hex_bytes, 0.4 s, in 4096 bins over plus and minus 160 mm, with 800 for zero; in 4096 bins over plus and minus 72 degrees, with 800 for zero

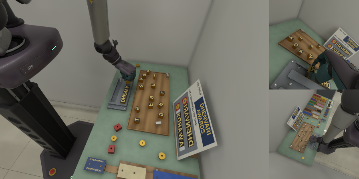R -27 532 571, 0 100 0, 98 0 -18, 11, tips 15 27 124, 16 63 125, 6 45 64, -10 42 58, -22 41 52. Base. Camera 610, 1 73 68, 100 -1 0

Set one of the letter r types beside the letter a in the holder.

80B7E5857800800800FFF800800800800800800800800800800800800800800800800800800
